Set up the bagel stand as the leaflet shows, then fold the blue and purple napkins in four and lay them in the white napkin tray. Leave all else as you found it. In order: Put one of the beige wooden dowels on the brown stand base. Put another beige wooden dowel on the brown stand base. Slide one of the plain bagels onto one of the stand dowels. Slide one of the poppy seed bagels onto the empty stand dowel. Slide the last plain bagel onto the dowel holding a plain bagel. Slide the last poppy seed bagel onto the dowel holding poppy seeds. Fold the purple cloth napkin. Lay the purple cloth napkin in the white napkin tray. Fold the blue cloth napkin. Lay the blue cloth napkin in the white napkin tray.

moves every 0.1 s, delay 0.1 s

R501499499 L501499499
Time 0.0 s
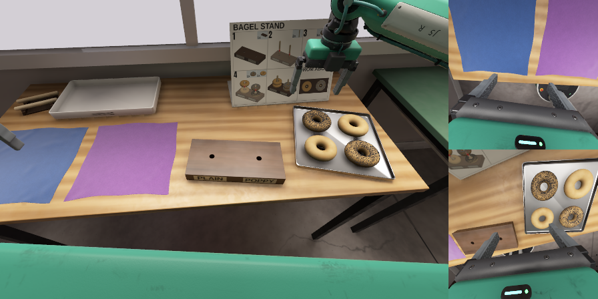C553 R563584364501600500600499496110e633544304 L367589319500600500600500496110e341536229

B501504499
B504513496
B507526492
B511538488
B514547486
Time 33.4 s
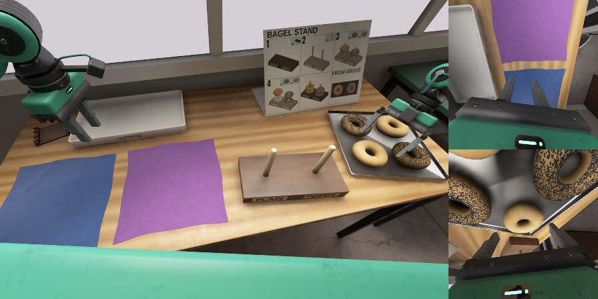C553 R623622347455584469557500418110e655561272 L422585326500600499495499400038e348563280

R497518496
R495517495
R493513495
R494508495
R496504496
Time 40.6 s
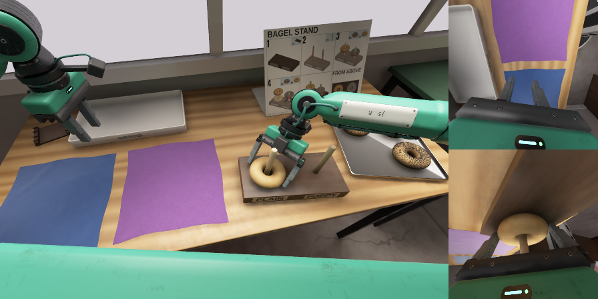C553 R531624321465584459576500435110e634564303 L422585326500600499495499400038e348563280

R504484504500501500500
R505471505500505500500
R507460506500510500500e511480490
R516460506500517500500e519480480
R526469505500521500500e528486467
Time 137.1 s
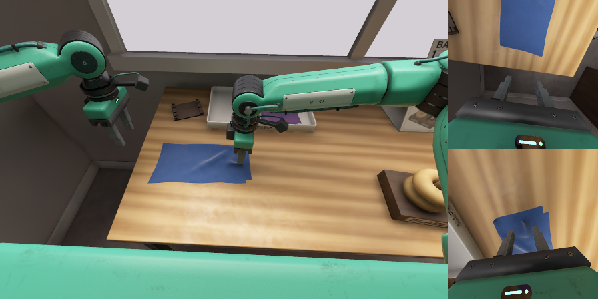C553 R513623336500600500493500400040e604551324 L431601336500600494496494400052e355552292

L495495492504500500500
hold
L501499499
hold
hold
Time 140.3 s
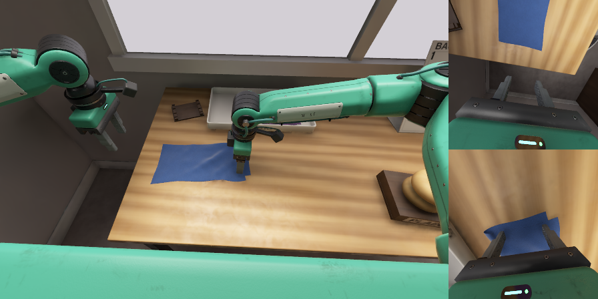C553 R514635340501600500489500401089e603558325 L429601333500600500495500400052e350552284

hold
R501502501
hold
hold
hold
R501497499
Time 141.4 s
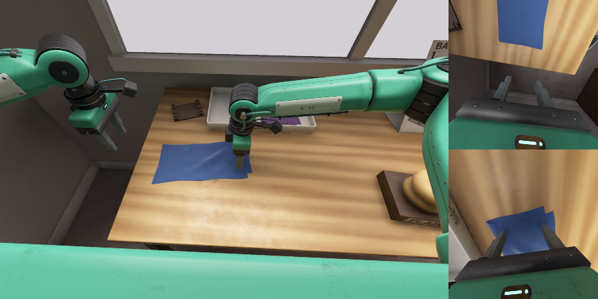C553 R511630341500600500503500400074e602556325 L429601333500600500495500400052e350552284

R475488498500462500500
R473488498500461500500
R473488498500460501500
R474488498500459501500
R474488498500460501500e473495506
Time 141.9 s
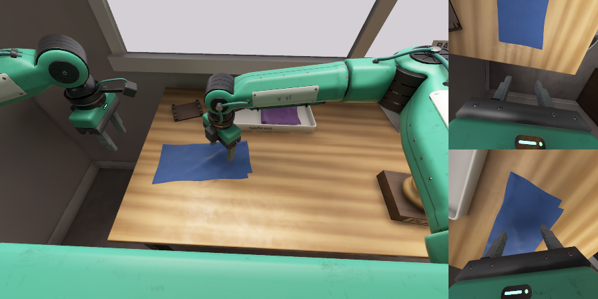C553 R495623341500600500576500435074e587553330 L429601333500600500495500400052e350552284

R474489499500460501500e474494505
R475489499501461501500
R477490498501464500500
R483492498500473500500
R489494498500483500500
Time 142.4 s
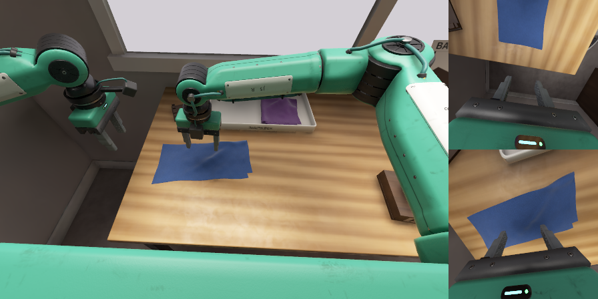C553 R483617340500600500600500493074e576550332 L429600332500600500495500400052e350552284

R496497499500492500500
hold
hold
hold
R503509498
R505521498501500501500
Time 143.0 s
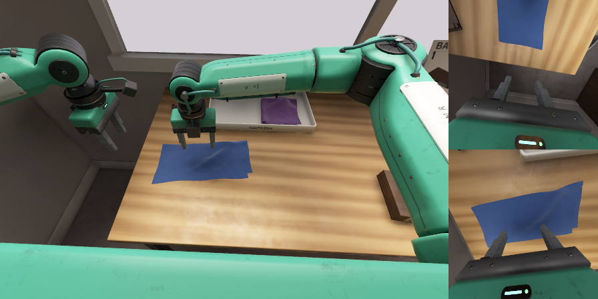C553 R481617340500600499600500504074e573550332 L429600333500600500495500400052e350552284

R507531499
R508535499
R505528498
R502516499
R501506499
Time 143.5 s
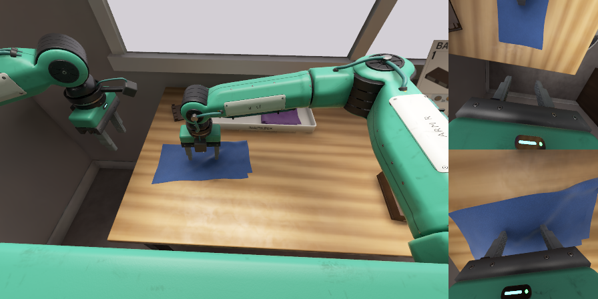C553 R484632340500600500600500504074e575559332 L429600332500600500495500400052e350552284

hold
R501499499
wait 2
R500500499
R500502499
R501503499
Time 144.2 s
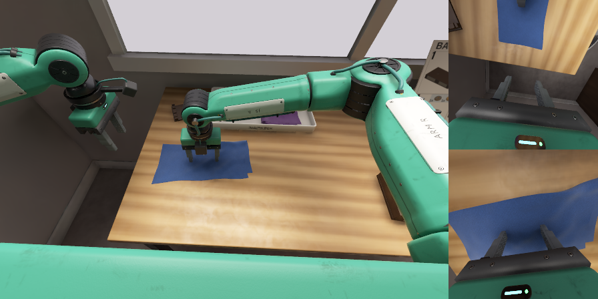C553 R484634340500600500600500504074e575560332 L429600333500600500495500400052e350552284

R501503499
hold
R501503499
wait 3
R501503499500500500500
R501502499
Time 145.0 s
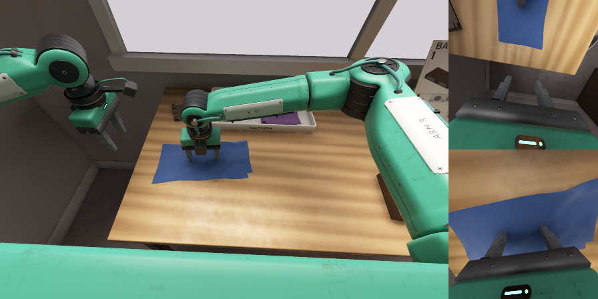C553 R484634340500600500600499504073e574560332 L429601333500600500495500400052e350552284

hold
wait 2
R501502499500500500490
R501502499500499500490
R501502499500500500490
R502502499500500500490
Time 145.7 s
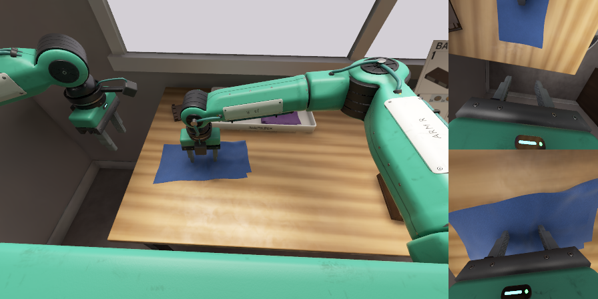C553 R484634340501600500600499505058e574560332 L429600333500600500495500400052e350552284

R502502499500500500490
R501502499500500500490
R501502499500500500490
R501502499500500500490
R501502499500500500490
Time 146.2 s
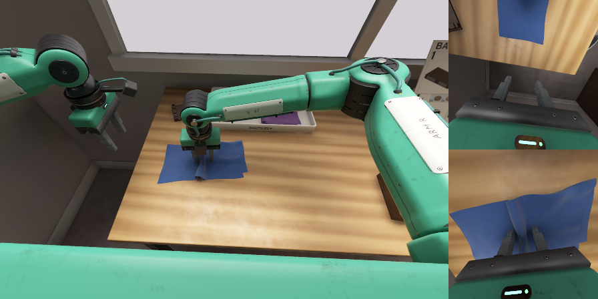C553 R484634340501600501600499505035e574560332 L429600333500600500495500400052e350552284

R501502499500500500490
R502502499500500500490
R502502499500500500490
R501502499500500500490
R501502500500500500492
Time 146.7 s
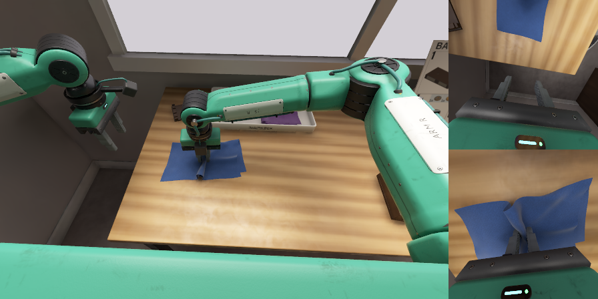C553 R484634340501600501600499505010e574560332 L429600333500600500495500400052e350552284

R501502500500500500495
hold
hold
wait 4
R502498499500501500500
R502493499
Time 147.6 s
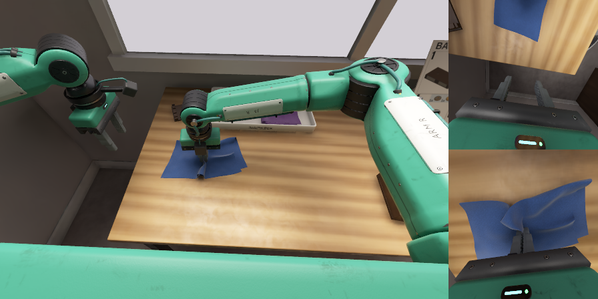C553 R484634340501600500600499505003e574560332 L429600333500600500495500400052e350552284

R502482500
R501470500499500501500
R501460499
R501453500
R502450503
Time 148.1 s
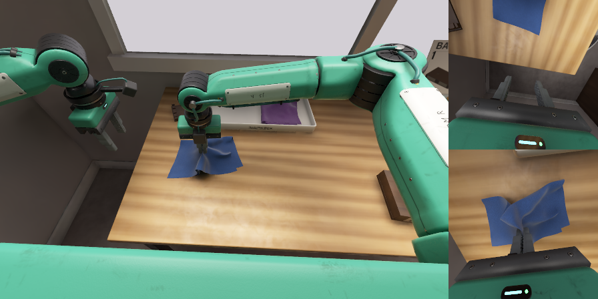C553 R484620340500600500600500504003e576554332 L429600332500600500495500400052e350552284

R502450508
R503453517
R505458527
R507468537500501500500
R507478544500502500500
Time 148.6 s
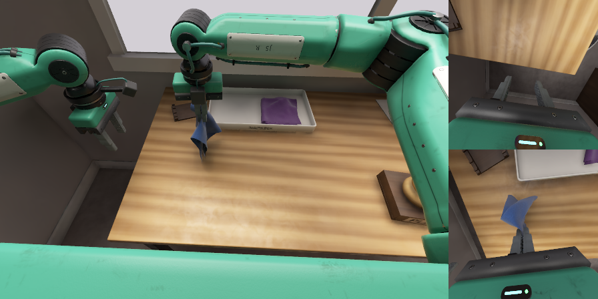C553 R486593353500600499600500504003e577540330 L429600333500600500495500400052e350552284

R508488550501503500500
R509495553501504500500e485499502
R509499554501504500500
R509499554501503500500
R509501550501503500500
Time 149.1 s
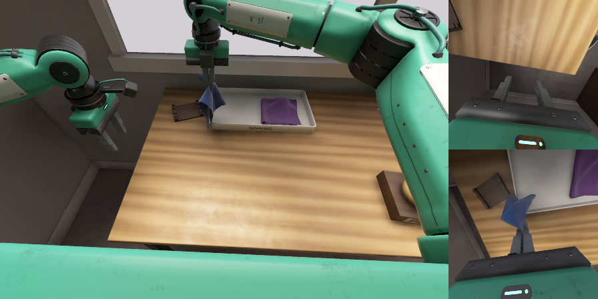C553 R490590382500600499600500497003e568540331 L429601332500600500495500400052e350552284

R508501546
R506502537501501499500
R505503528501501499500
R504502519
R503501511
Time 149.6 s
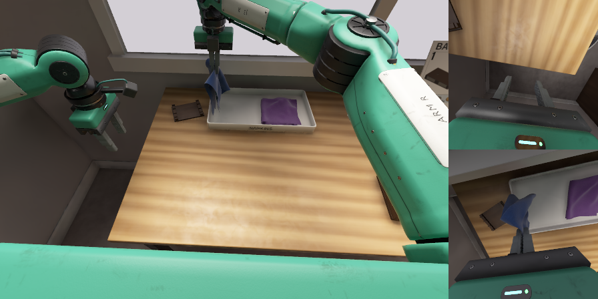C553 R493591401500600499600500495003e554543331 L429601332500600500495500400052e351552284

R502500504
hold
hold
hold
hold
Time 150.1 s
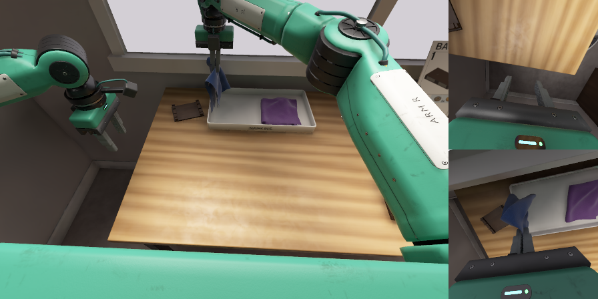C553 R493591403500600499600500495003e552543331 L429601332500600500495500400052e350552284

hold
hold
hold
hold
hold
R501504499
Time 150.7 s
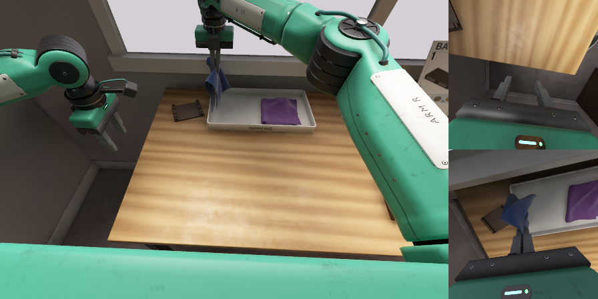C553 R493591403500600499600500495003e552543331 L429601332500600500495500400052e350552284

R501511499
R505518498501500500500
R511522497
R522521497
R532519497500500502500
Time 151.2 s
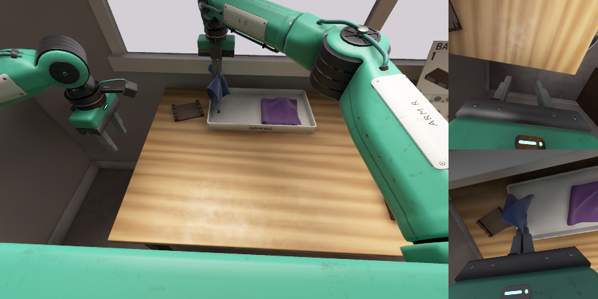C553 R495599403500600500600500495003e556547332 L429601332500600500495500400052e351552284

R536519497501500505500
R535520497501500508500
R532522497500500513500
R529524497501500518500
R526524497501500519500
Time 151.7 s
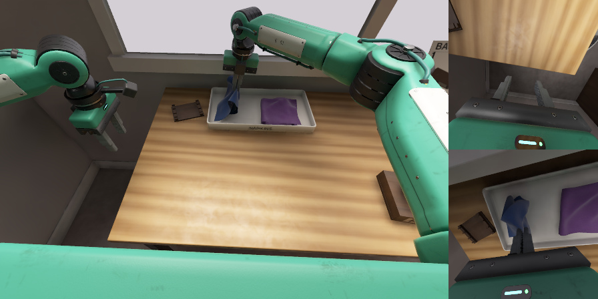C553 R512611402488599501599512495003e581555331 L429601332500600500495500400052e350552284

R522523497501500518500
R517522498501500517500
R514521498501500516500
R512519498501500514500
R511517498501500512517
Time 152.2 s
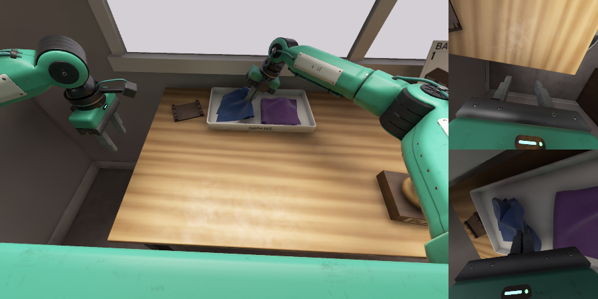C553 R523624401455589503589545496003e602571324 L429601332500600500495500400052e350552284

R508512499500500509500
R505507499500500506500
hold
hold
hold
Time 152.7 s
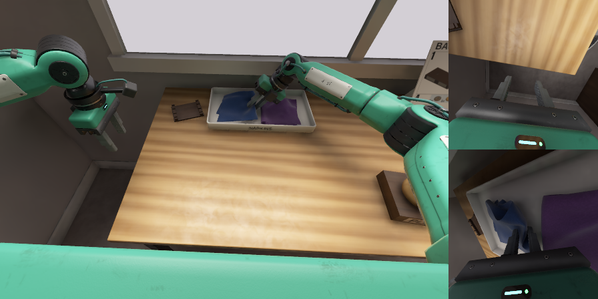C553 R526630401443582503582557496020e607579320 L429601332500600500495500400052e350552284

hold
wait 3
R504495498
R509490498
R515482498
R517475498500502500540
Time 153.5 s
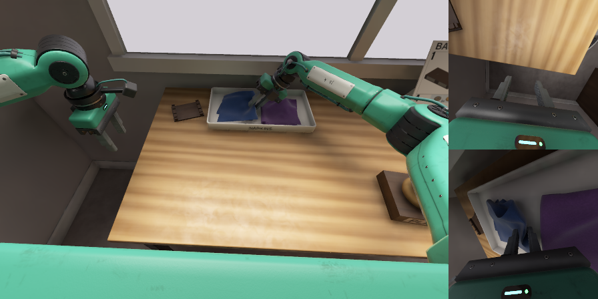C553 R529627401443582503582557496020e610577319 L429601332500600500495500400052e350552284

R515471499498507499540
R509474499495514496540e507478500
R500485501491525492537
R493495501488535490500
R489501501486540488500
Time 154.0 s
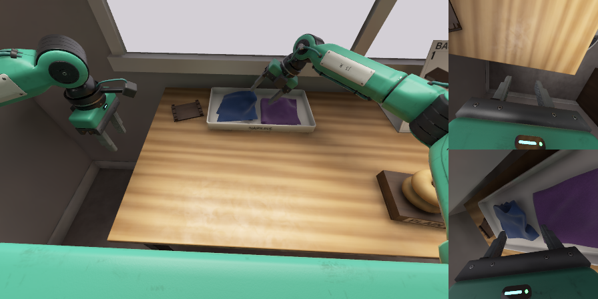C553 R533616401453587511581548466084e613565319 L429601332500600500495500400052e350552284

R488504501486542488500
R488504500486543487500
R489504498486542487500
R489504498487541488500
R490506498488538489500
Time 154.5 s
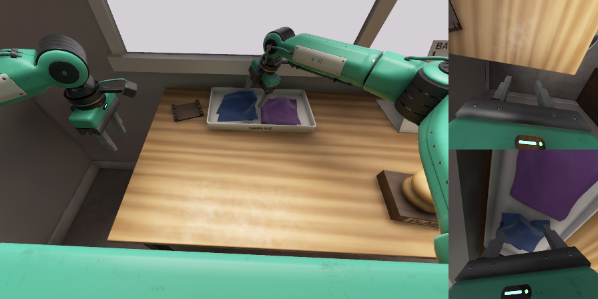C553 R527619402486598511534515407084e595556327 L429601332500600500495500400052e350552284

R493510497490530491500
R496515497494520494500
R498521498497510497500
R500523499
R501520499
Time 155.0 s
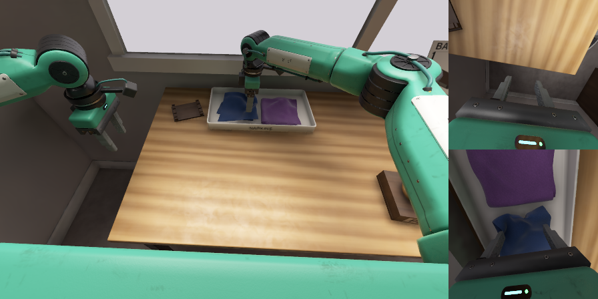C553 R524626401501600500495500400084e584558330 L429601332500600500495500400052e350552284

R501513499
R501507498
hold
hold
hold
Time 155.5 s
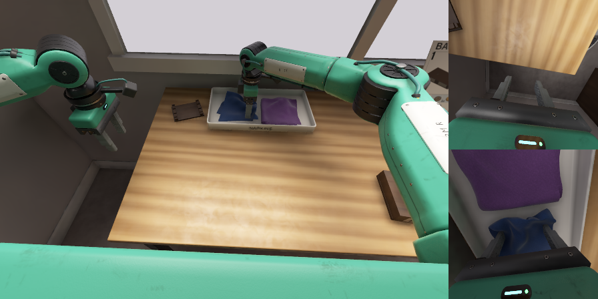C553 R524632401501600500495500400084e583562331 L429601332500600500495500400052e350552284

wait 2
R501494499
R501487499
R500476499
R500467499
R501463499
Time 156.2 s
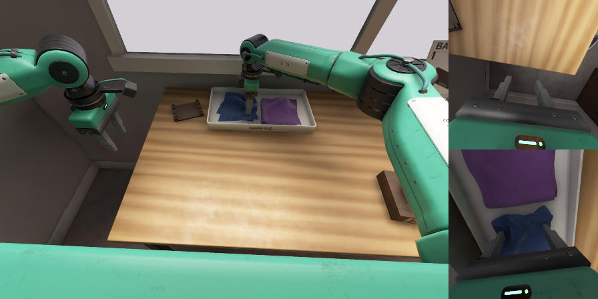C553 R523625401501600500495500400084e584559330 L429601332500600500495500400052e350552284

R501465499
R501472499
R501482499e497491500
R501491499e497495500
Re496499501
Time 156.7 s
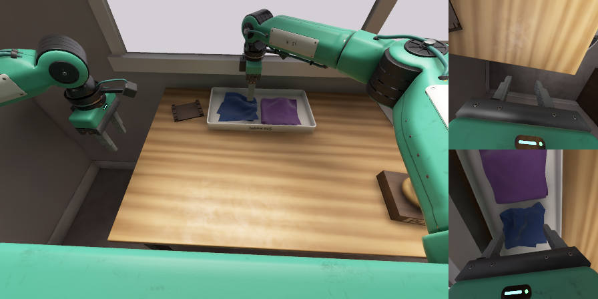C553 R524611401501600501495501400084e585551330 L429601332500600500495500400052e350552284

hold
hold
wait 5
R495500498
R487502497
R477505495
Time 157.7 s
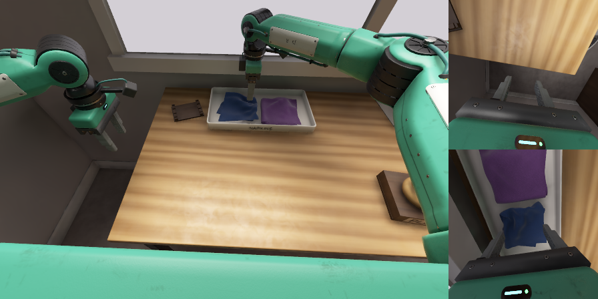C553 R522611401501600500495500400084e584550330 L429601332500600500495500400052e350552284

R469508493500500500484
R464511492500499501500
R464513493500498501500
R467516493501497500500
R471518493501496500500
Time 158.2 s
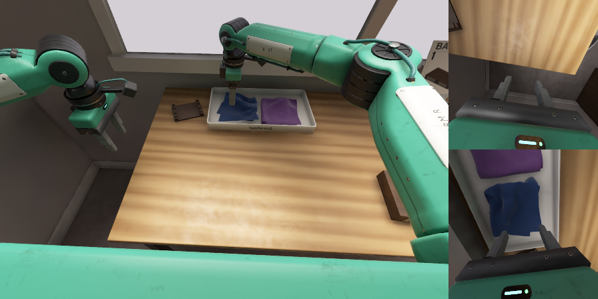C553 R505616398500600500496500400068e572553332 L429601332500600500495500400052e350552284

R479515495500496501500
R488509497500497501500
R495504498
hold
hold
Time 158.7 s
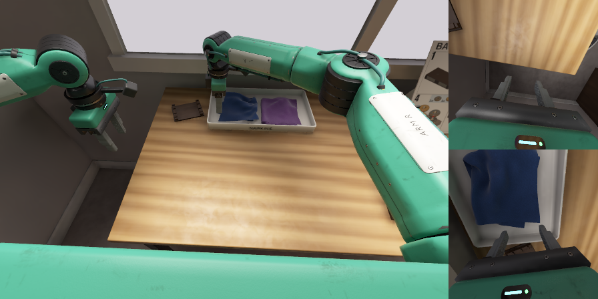C553 R495623396500600500502500400068e564557332 L429601332500600500495500400052e350552284

hold
R501505498
R501511498
R502516499501500500500
R502517499
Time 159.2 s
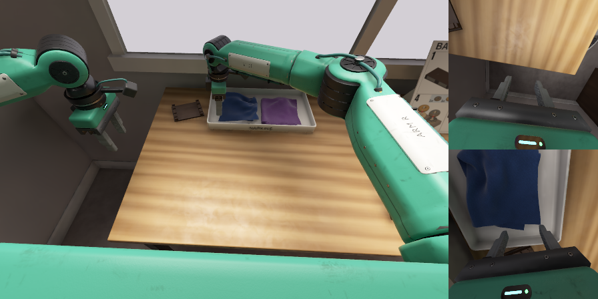C553 R495627396500600500502500400068e564559332 L429601332500600500495500400052e350552284

R501513498
R501508499
hold
hold
hold
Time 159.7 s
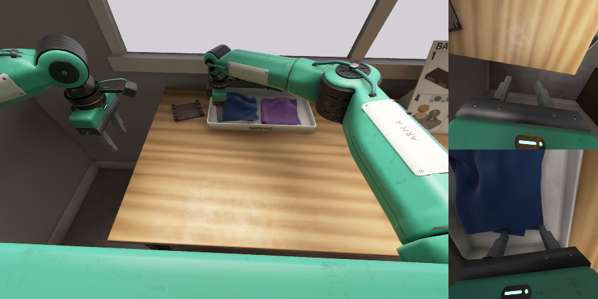C553 R495633396500600501502501400068e563562332 L429601332500600500495500400052e350552284

hold
hold
R501501499
R501502499
R501503498
R501503498
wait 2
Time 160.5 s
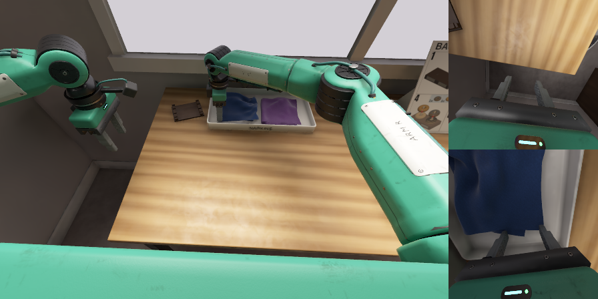C553 R495633396500600501502501400068e563563333 L429601333500600500495500400052e350552284

R500503499
hold
hold
hold
R501503499500501500500
R501503498500501500490
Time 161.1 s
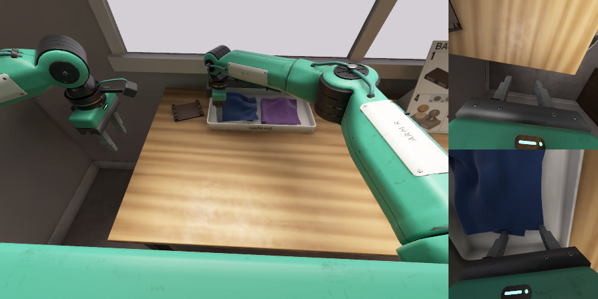C553 R495633396500600501502501400068e563563333 L429601333500600500495500400052e350552284

R501503497500500500490
R501503496500500500490
R501503495500500500495
R501503494500500500490
R501503494
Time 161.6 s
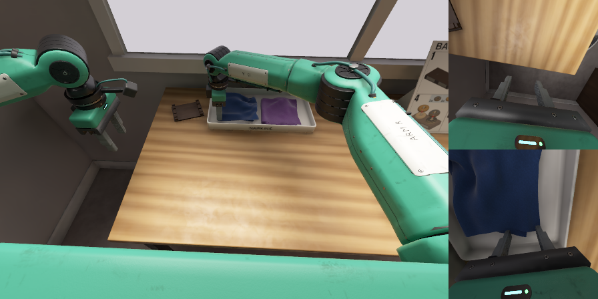C553 R495633395500600501502501400048e563563333 L429601333500600500495500400052e350552284

R501503495500500501490
R501503495500500501490
R502503495500500500504
hold
hold
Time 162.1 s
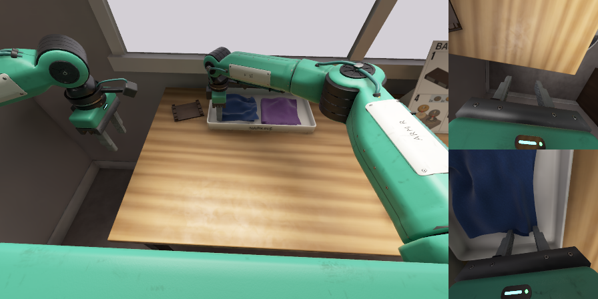C553 R495633393500600501502501400042e565562333 L429601333500600500495500400052e350552284

R501503498
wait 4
R501498499
R501496498
R502491499
R504484500500501500500
R509480502500502500500
R515479505500503500500
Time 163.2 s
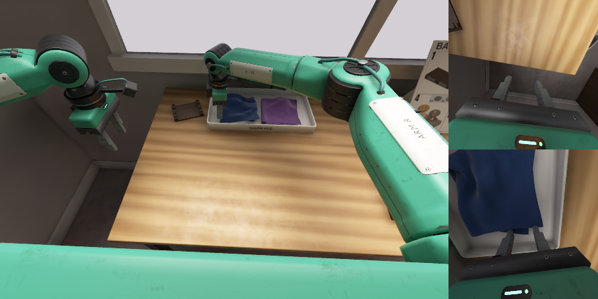C553 R496629393500600501501501400042e566560332 L429601332500600500495500400052e350552284

R521478508500505500500
R522479508499505500500
R517484505499504500500
R511489504
R506494501500501500500
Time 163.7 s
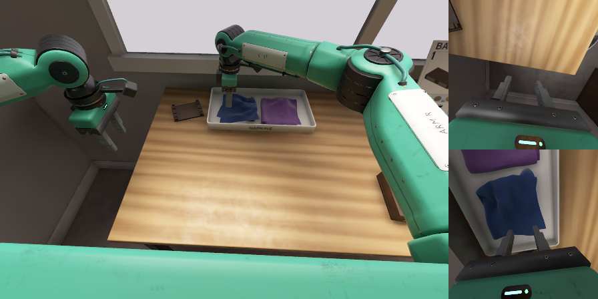C553 R505619397500600500493500400042e572555332 L429601332500600500495500400052e350552284

hold
hold
hold
R496504501501505500508
R491509503501511500500
